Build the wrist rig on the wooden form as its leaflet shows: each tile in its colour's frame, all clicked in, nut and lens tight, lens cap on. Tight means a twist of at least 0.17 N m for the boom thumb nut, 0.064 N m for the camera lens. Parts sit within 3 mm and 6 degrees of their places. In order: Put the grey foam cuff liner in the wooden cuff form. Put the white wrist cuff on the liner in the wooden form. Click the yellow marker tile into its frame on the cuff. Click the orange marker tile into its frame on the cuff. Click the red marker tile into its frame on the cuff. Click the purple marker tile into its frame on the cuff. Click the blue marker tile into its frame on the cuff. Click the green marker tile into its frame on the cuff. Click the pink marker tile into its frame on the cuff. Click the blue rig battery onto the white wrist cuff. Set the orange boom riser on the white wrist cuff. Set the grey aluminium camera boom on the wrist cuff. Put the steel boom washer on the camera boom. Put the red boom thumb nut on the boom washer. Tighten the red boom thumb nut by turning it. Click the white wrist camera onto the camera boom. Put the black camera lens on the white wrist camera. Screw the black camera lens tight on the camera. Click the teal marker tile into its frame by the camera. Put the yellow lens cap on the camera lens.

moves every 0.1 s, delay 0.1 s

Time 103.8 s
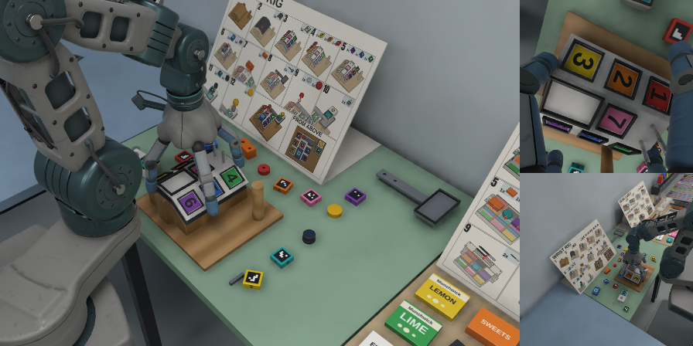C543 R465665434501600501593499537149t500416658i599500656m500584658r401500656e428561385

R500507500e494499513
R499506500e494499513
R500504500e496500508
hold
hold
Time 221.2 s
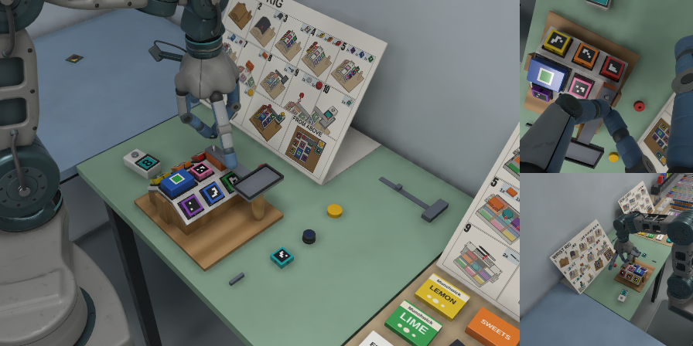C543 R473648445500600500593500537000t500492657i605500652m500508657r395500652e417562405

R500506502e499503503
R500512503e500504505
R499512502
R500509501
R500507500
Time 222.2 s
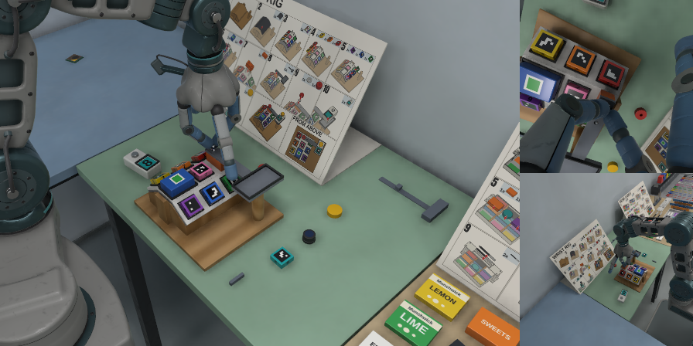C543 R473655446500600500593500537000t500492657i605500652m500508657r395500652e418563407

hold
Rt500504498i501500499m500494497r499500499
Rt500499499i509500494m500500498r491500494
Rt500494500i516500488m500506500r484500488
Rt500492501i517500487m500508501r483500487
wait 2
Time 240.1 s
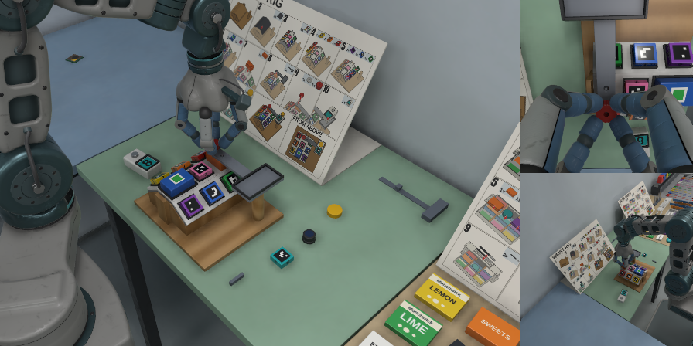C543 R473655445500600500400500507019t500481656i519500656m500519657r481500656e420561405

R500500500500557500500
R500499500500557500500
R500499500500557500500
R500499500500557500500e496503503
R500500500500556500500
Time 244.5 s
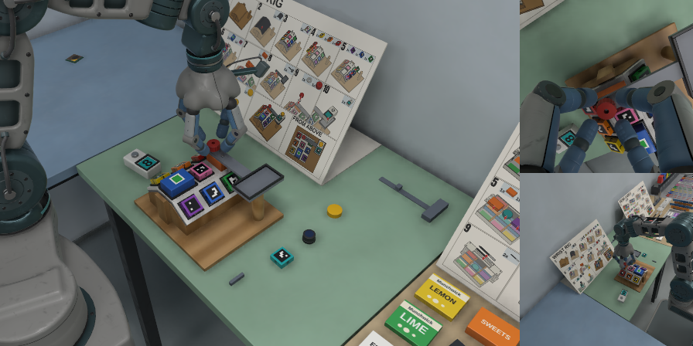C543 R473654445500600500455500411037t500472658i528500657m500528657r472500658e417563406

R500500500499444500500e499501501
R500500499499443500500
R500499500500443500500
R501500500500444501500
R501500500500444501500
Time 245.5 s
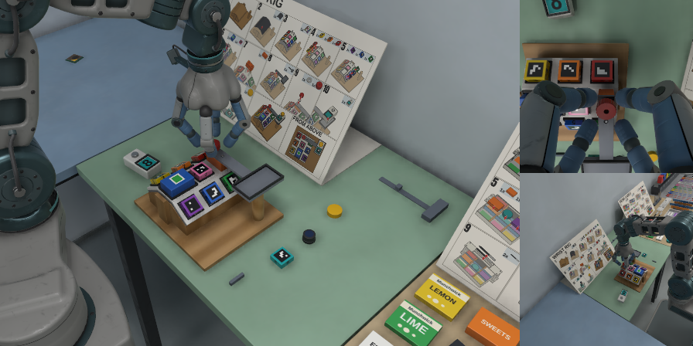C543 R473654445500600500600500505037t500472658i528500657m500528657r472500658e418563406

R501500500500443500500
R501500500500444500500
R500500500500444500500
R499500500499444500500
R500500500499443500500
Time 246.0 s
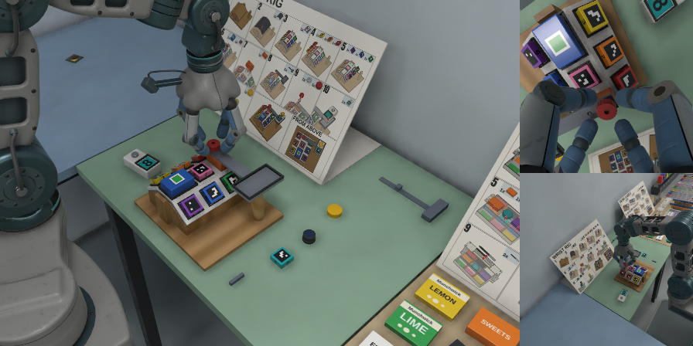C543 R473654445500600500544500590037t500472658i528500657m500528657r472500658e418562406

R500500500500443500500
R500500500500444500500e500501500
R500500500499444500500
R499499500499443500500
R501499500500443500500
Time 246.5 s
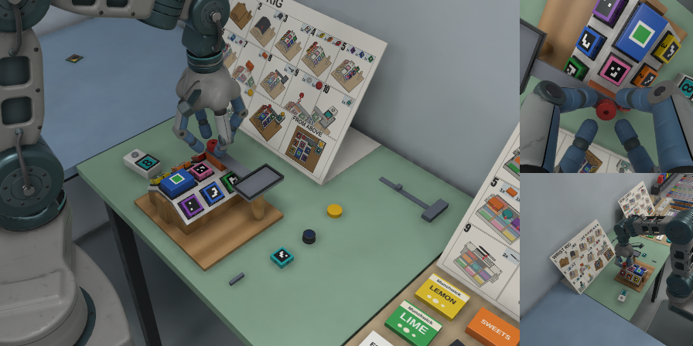C543 R473654445500600500443500582037t500472658i528500657m500528657r472500658e419562406

R501500499500444500500
R500500500500445500500
R499502500500451500500e500501501
R500503500500460500500
R500502500500476500500
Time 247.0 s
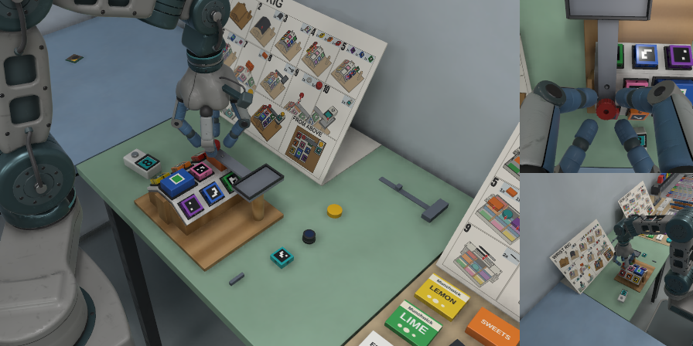C543 R473654445500600500400500495037t500472658i528500657m500528657r472500658e419562405

hold
hold
hold
Rt500506500i495500500m500495500r507500500
R500500499t500512500i488500500m500488500r513500500
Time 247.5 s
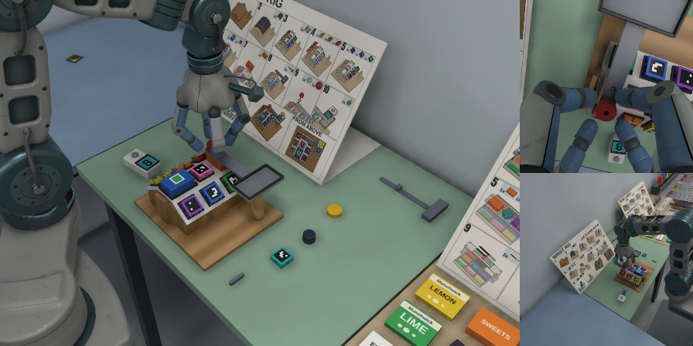C543 R473655445500600500403500474037t500472658i528500657m500528657r472500658e420562405

hold
Rt500503499i496500499m500496499r505500498
Rt500505496i494500496m500494496r509500494
R499501500499502500500t500509494i489500493m500489493r514500491
R500500500500516500500t500510495i487500493m500487493r515500492
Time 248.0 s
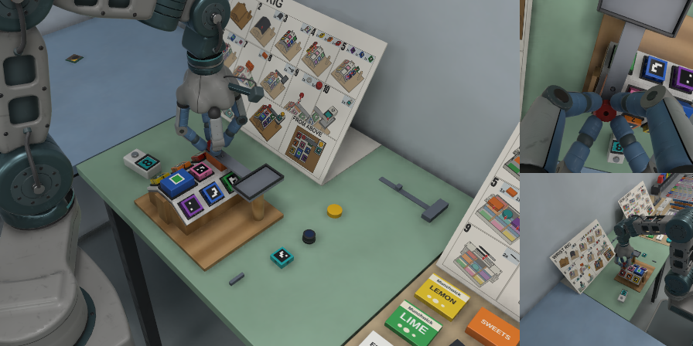C543 R473655445500600500403500475021t500480657i520500657m500520657r480500657e420562405

R500499500500533500500t500506497i493500496m500493496r509500495
R500499500500546500500i492500496m500492496r510500495
R500499500500553499500t500507497i491500496m500490496r511500495
R500499500500556499500t500508497i489500495m500489495r513500494
R500499500500556500500t500508496i488500494m500488494r514500493
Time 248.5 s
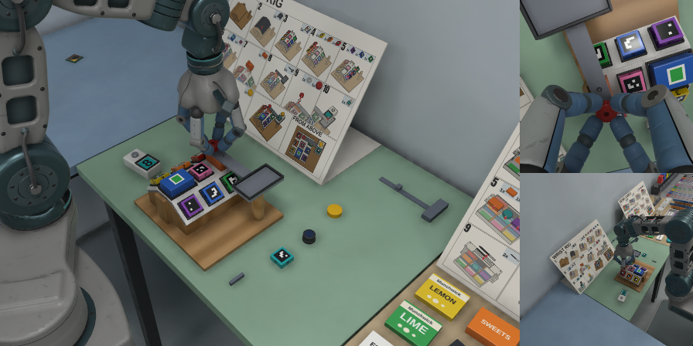C543 R473655445501600499412501547020t500481657i520500656m500519656r481500657e419562405

R500500500501556500500
R500500500501557500500
R500499500500557500500
R500500500500557500500
R500500500500557500500
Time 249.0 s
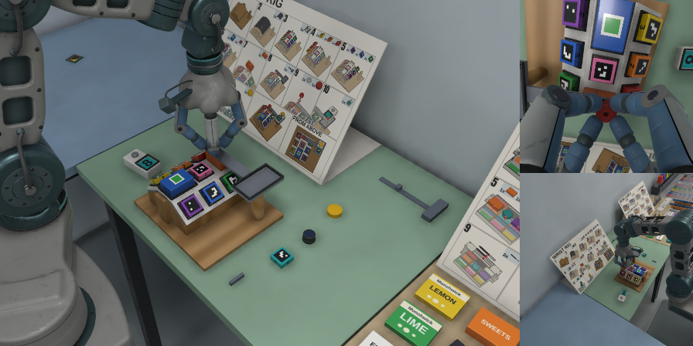C543 R473655445500600499498501600020t500481656i519500656m500519656r481500657e419562406

R500499500500556500500
R500499499500556500500
R500499499501557500500e496503501
R500499500501557500500
R499500500500557500500
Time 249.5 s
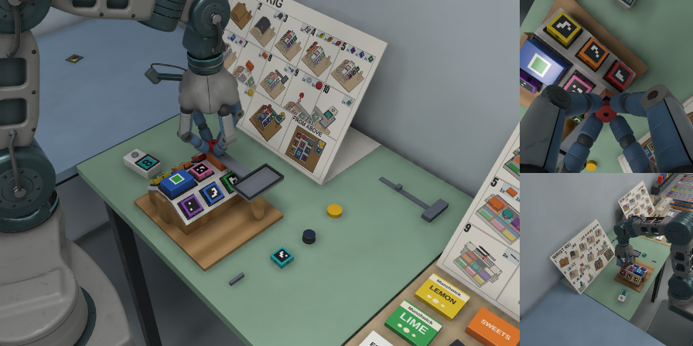C543 R473655445500600500580500560020t500481656i519500656m500519656r481500657e418563406

R501500500500557500500
R501500500500556499500
R500499500500556499500
R499499500501557500500
R500499499501557500500
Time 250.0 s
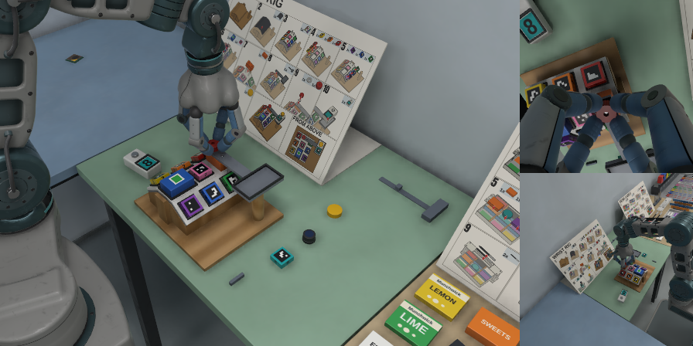C543 R473655445500600499586499450020t500481656i519500656m500519656r481500657e418563407

R500499499500556500500
R500500500500557500500
R500500500500557499500
R500499500500556499500
R500499500501555500500
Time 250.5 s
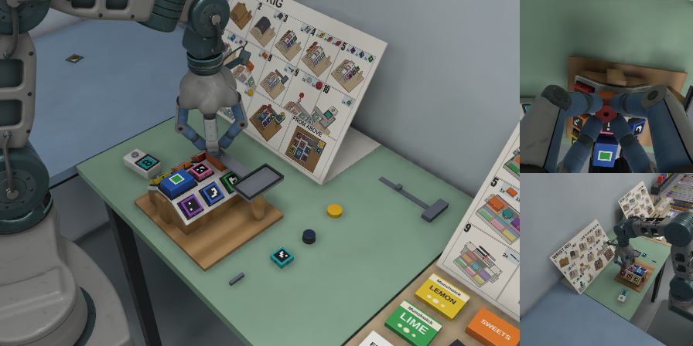C543 R473655445501600499498499400020t500481656i519500656m500519656r481500657e418563407

R500500500501550500500
R500499500500541500500
R500499500500524500500
Ri489499494m499488494r514499493
Rt500507497i491499496m499490495r511499495
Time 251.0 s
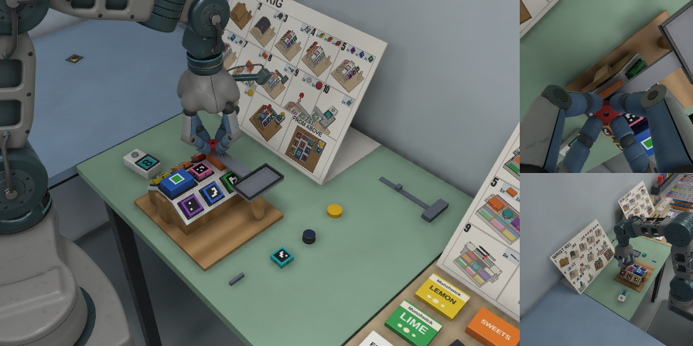C543 R473655445500600500434500425020t500481656i519500656m500519656r481500657e418564407

Rt500505498i493499497m499493497r509499496
Rt500504499i495499498m499494498r507499497
Rt500501499i498500499m500498499r502500499
Rt500499500i501500500m500501500r499500500
Rt500497500i503500500m500503500r497500500
Rt500495500i505500500m500505500r495500500
Rt500494500i506500500m500506500r494500500
hold
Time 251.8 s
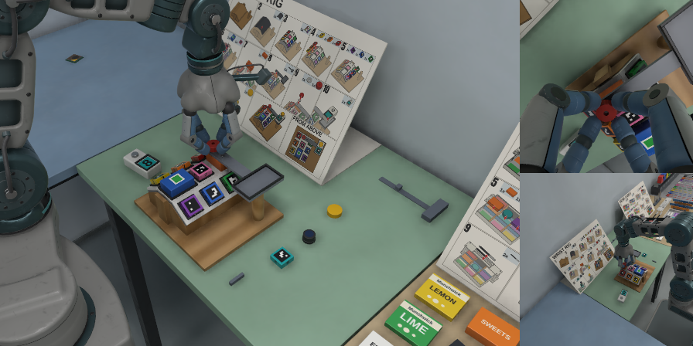C543 R473655445500600500434500425026t500477657i522500656m500522657r477500657e418563407

Ri503500501
Rm500502501
hold
hold
R500498500
R500497500500498500500
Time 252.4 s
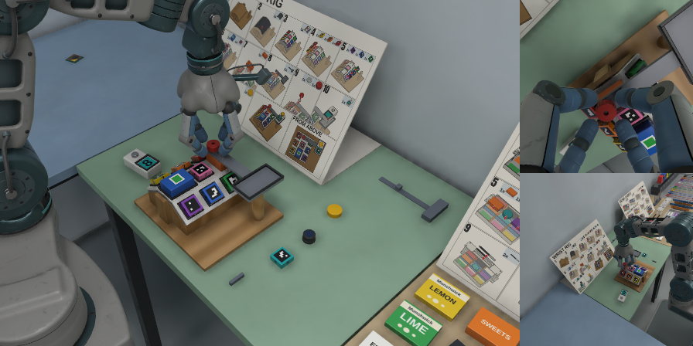C543 R473655445500600500434500425037t500473657i528500657m500528658r473500657e418563407

R500498500500484500500e497503500
R500499500500467500500
R499500499499454500500
R500500500499447500500
R500500500500444500500
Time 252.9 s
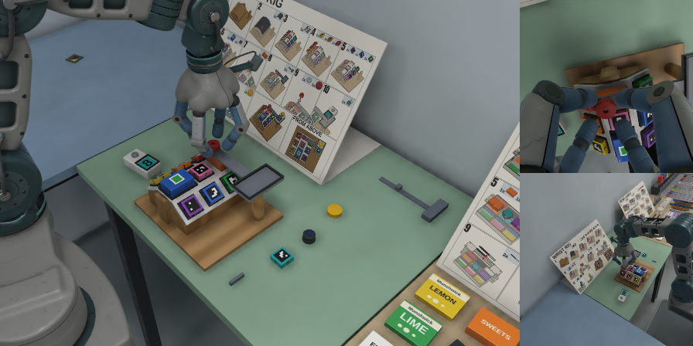C543 R473654445500600499482499402037t500473657i528500657m500528658r473500657e417564407

R500500500500444500500
R500500500500443500500
R501500500500443500500
R500500500499443501500
R500500500499444501500
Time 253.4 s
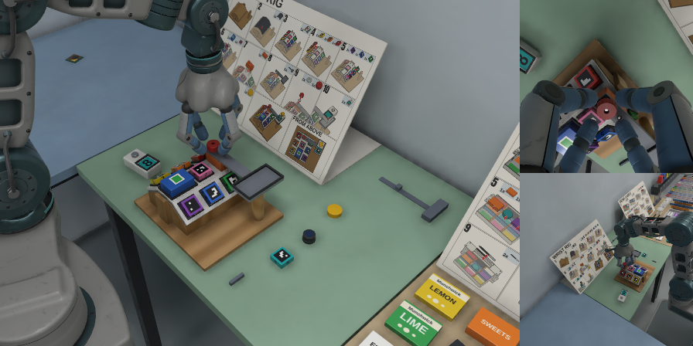C543 R473654445501600500577499436037t500473657i528500657m500528658r473500657e417563406

R500500500500444500500
R500500500500443500500e498501500
R500500500500443500500
R500500500499443500500
R501500499499444500500
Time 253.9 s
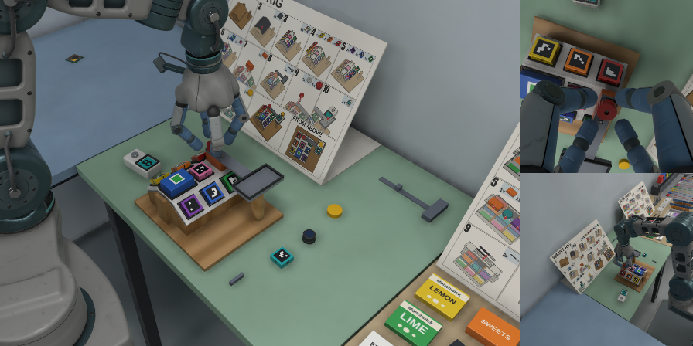C543 R472654445501600500593499537037t500473657i528500657m500528658r473500657e417563406

R500500500499444501500
R499500500500443501500
R500500500500443500500
R501500499500444500500
R500499500499444500500e499501501
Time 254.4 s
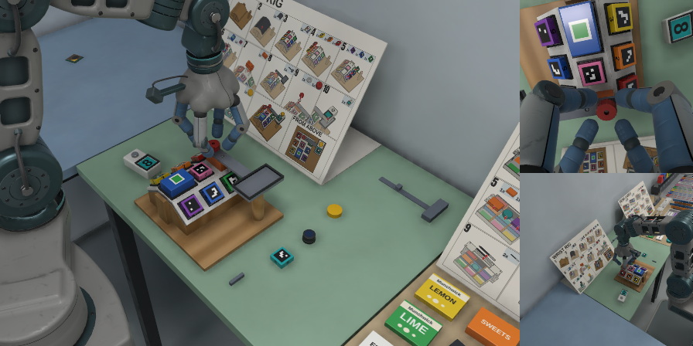C543 R473654445500600500513500599037t500473657i528500657m500528658r473500657e418562406

R500500500499443500500
R499500500500443500500
R500500500500443500500
R501500500500444500500
R500500500499444500500
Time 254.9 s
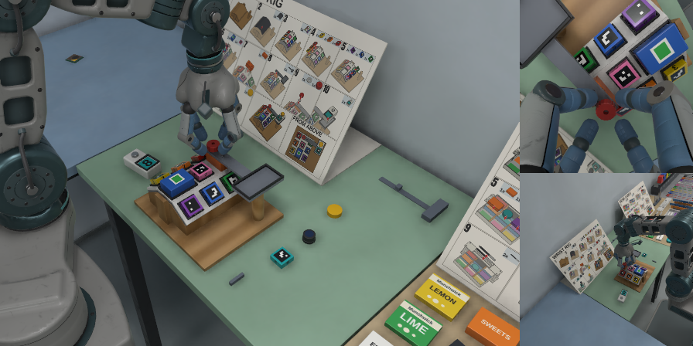C543 R473654445500600500420500560037t500473657i528500657m500528658r473500657e419562405

R500500500500444500500
R500501500500450500500e500500501
R500503500500460500500
R500502500500477500500
R501501500500492500500
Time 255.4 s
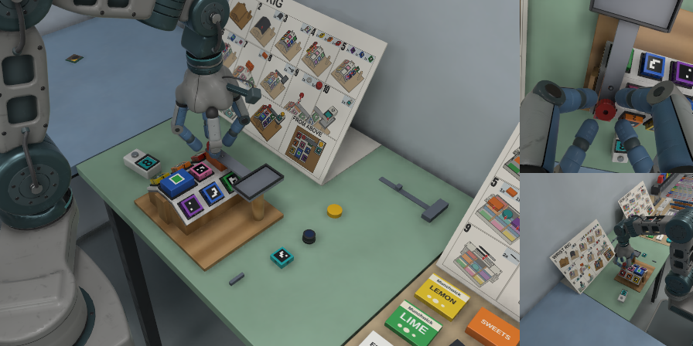C543 R472655445500600500402500480037t500473657i528500657m500528658r473500657e419562405

hold
hold
Rt500511501i488500500m500488500r511500500
hold
Rt500506500i494500500m500494500r506500500
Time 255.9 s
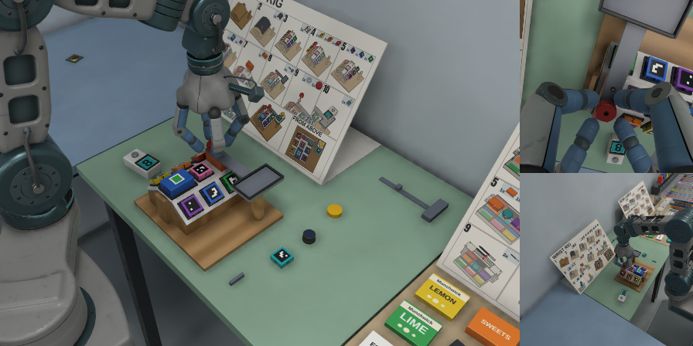C543 R473655445500600500404500473027t500478658i523500658m500523658r477500658e420562405

Rt500502497i495500497m500494497r505500497
R499500500t500506495i489500493m500489493r511500494
R499500500500503500500t500509495i485500492m500485492r515500492
R500499500500516500500m500487493r514500493
R500499500500532500500
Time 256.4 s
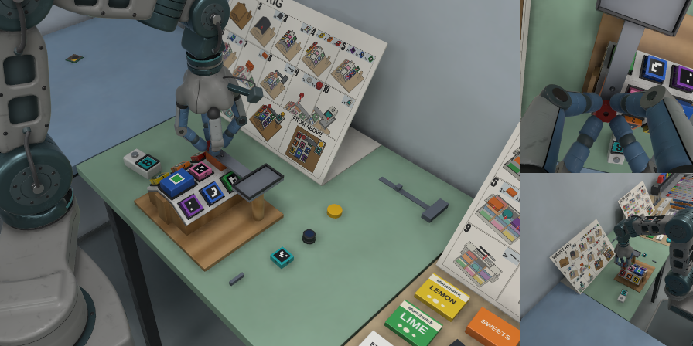C543 R472655445500600500402500478020t500480656i519500657m500519657r481500657e420562405

R500499500500545500500
R500500500500553499500
R500500500500557499500
R500499500501557500500
R500499500501557500500
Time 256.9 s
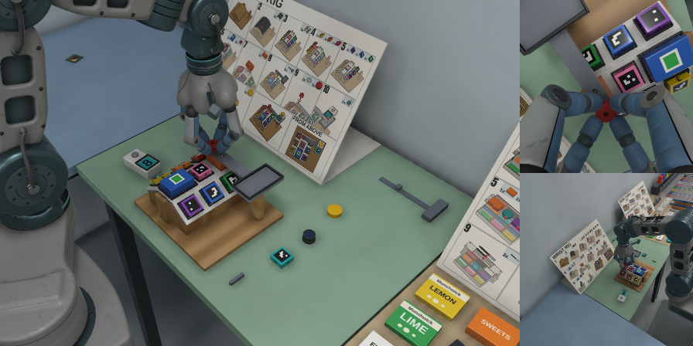C543 R472655445501600500423501564020t500480656i519500657m500519657r481500657e419562406

R500499500500557500500
R500500500500557500500
R500500499500556500500
R500499499501556500500
R500499500501557500500e497503502
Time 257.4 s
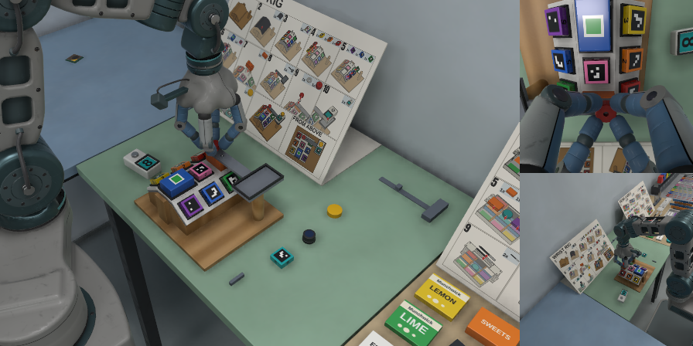C543 R473655445501600499518500598020t500480656i519500657m500519657r481500657e419562406

R500500500501557500500
R500500500500557500500
R501500500500557500500
R500499500500557500500t500507497i487499493r513499493
R499499500501557500500i487499493r513499493
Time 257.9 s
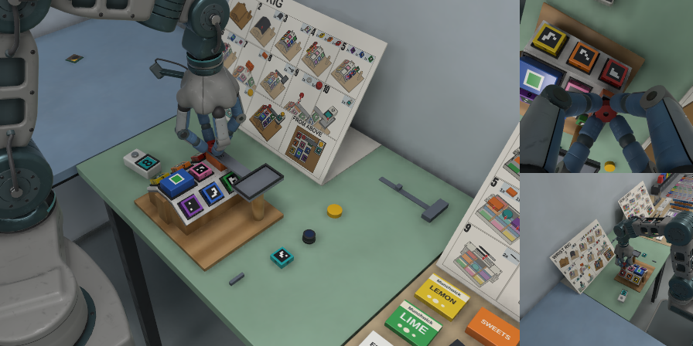C543 R473656445501600499595500532020t500480656i519500657m500519657r481500657e418563407

R500499499501556500500i487499493r513499493
R500500499500556500500i487499494r513499494
R500500500500557500500i487498494r513498494
R500499500501557500500i487498494r513498494
R500499500501557499500i487498493r514498493
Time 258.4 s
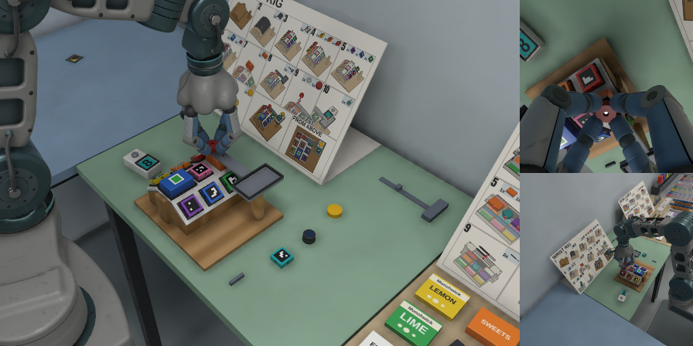C543 R473656445500600500574500433020t500480656i519500657m500519657r481500657e418563407

R500499500500557500500i487498493r514498493
R500499500500557500500i487498493r514498493
R501499500500557500500i487498494r514498493e497503500
R500500500500555499500i487498494r514498493
R499500500500549499500i487498494r514498493
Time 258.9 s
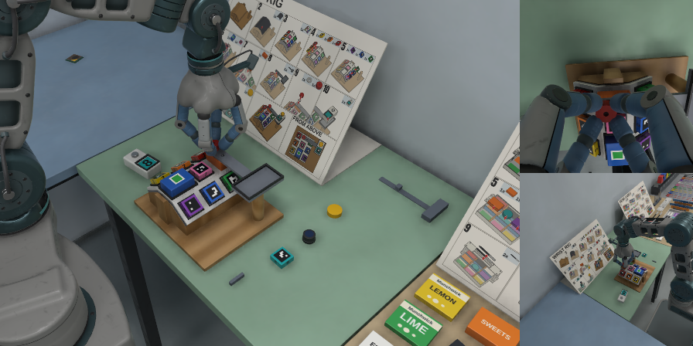C543 R473655445500600500477500403020t500480656i519500657m500519657r481500657e417564407

R500499500501541500500i486498493r514498493
R500499500501524500500i486498493r514498493
R500499500500508500500i486498493r514498493
Ri486498493r514498493
Ri486498493r514498493
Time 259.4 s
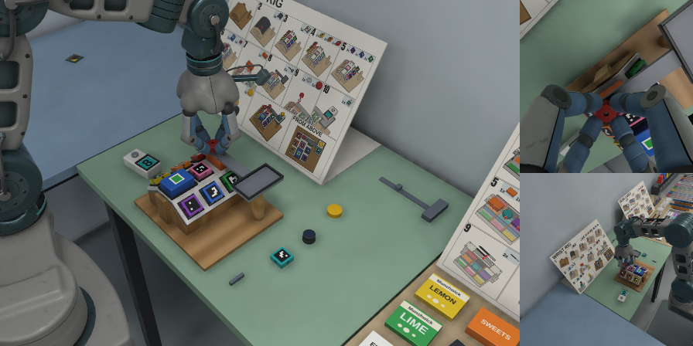C543 R472656445500600500434500425020t500480656i519500657m500519657r481500656e417564407

Rt500505498i490498495m500491496r510498495
Rt500502499i496499498m500497498r504499498
Rt500499500i501500500m500501500r499500500
Rt500497500i503500500m500503500r497500500
Rt500495500i505500500m500505500r495500500
Rt500493500i507500500m500507500r494500500
Rt500495500
Rt500498501
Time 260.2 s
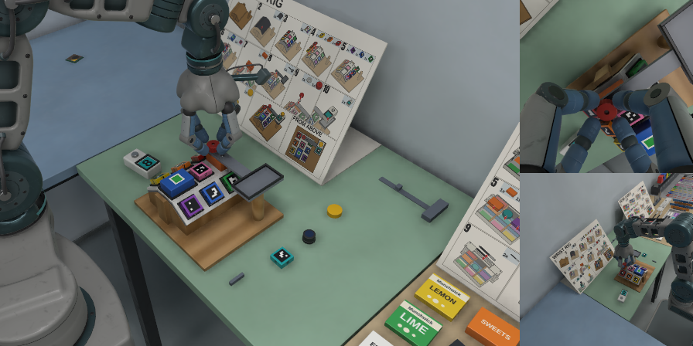C543 R473655445500600500434500425031t500475657i524500657m500524657r476500657e417564407

hold
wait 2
R500499499t500499500r499500501
R500497499500498500500
R500497500500484500500
R500499501500467500500
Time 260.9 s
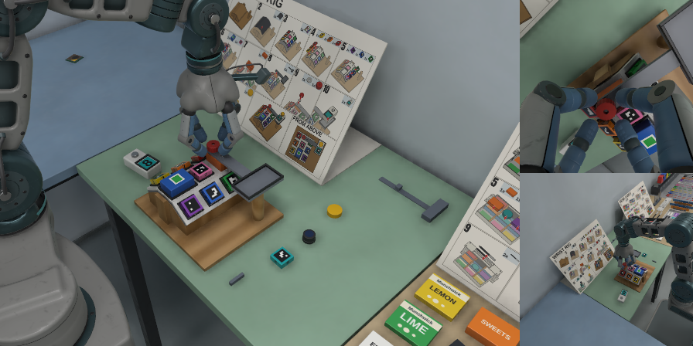C543 R472655445500600500435500424037t500472658i528500657m500528657r472500658e417564407

R500500500500454500500
R501500499500447500500
R500500500499444500500
R500500500499443500500
R500500500500443500500
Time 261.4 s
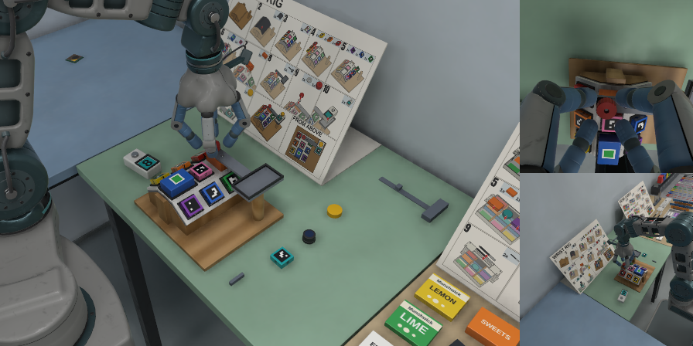C543 R473654445501600500513500401037t500472658i528500657m500528657r472500658e417563406

R500500500500443500500e499502501
R500500500499444500500
R499500500499444500500
R501500500500443501500
R501500500500443501500
